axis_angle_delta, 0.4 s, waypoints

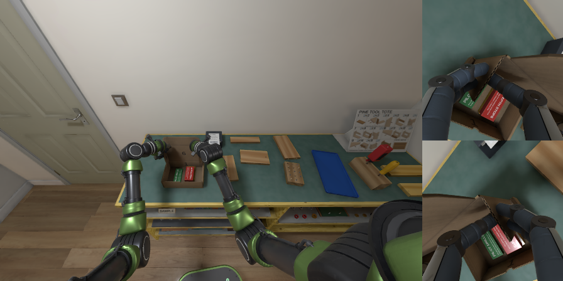R 674 -25 192, 52 -2 -85, -60 -72 -35, 2, tips 0 0 142, 12 12 147, -12 26 145. L 703 156 192, 50 -15 -85, 34 -87 36, 2, tips 0 -1 142, 12 -13 147, -12 -27 146. Base. Camera 116 -12 840, 70 -10 -71, -15 -99 0

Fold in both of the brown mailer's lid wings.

right position: -4.5 1.3 -2.2; rotation: -0.08 -0.97 0.21 22.3; gripper: 0.0; thumb: 0.0 0.5 -0.3; index: 0.0 -1.2 -0.4; middle: 0.0 -0.3 0.0
left position: -4.5 0.3 -2.3; rotation: -0.13 -0.99 -0.11 22.1; gripper: 0.0; thumb: 0.0 -0.6 -0.3; index: 0.0 1.2 -0.5; middle: 0.0 0.3 -0.1
base: 0.0 0.0 0.0
